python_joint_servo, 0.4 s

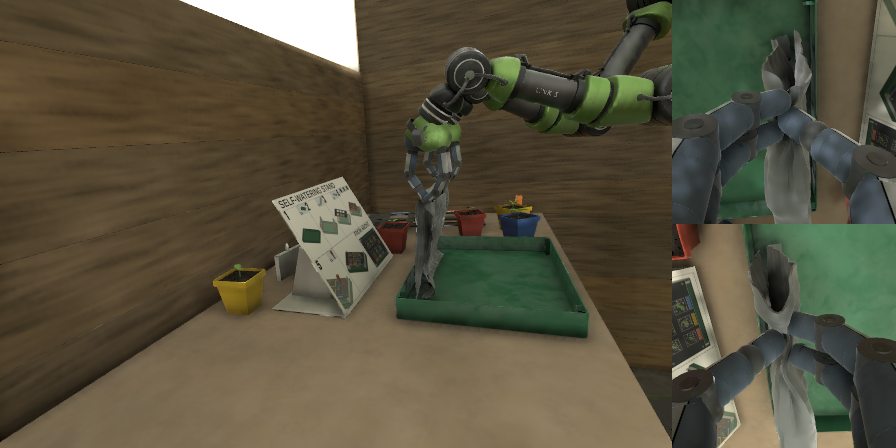R joints -20 31 83 -23 -78 -148, 681 -51 233, 3 -1 -100, -97 25 -3, 0, tips 0 -8 146, 12 10 147, -12 9 147. L joints 0 37 73 17 -71 154, 746 195 233, 3 -1 -100, 91 -42 3, 0, tips 0 5 145, 12 -5 146, -12 -7 147. Torso joints 736. Base. Camera 825 952 356, 14 -96 -22, -99 -13 -9
right.servo_j([-0.349, 0.537, 1.443, -0.402, -1.359, -2.578])
right.gripper.move(0.000)
right.move_thumb(0.000, -0.008, 0.146)
right.move_index(0.012, 0.010, 0.147)
right.move_middle(-0.012, 0.009, 0.147)
left.servo_j([0.009, 0.637, 1.269, 0.304, -1.233, 2.693])
left.gripper.move(0.000)
left.move_thumb(0.000, 0.005, 0.145)
left.move_index(0.012, -0.005, 0.146)
left.move_middle(-0.012, -0.007, 0.147)
torso.move(0.736)
base.move(0.000, 0.000, 0.000)

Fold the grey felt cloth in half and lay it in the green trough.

right.servo_j([-0.437, 0.335, 1.589, -0.515, -1.270, -2.461])
right.move_thumb(0.000, 0.019, 0.130)
right.move_index(0.012, -0.011, 0.137)
right.move_middle(-0.012, -0.012, 0.137)
left.servo_j([0.050, 0.399, 1.494, 0.366, -1.149, 2.626])
left.move_thumb(0.000, -0.019, 0.130)
left.move_index(0.012, 0.014, 0.136)
left.move_middle(-0.012, 0.014, 0.137)
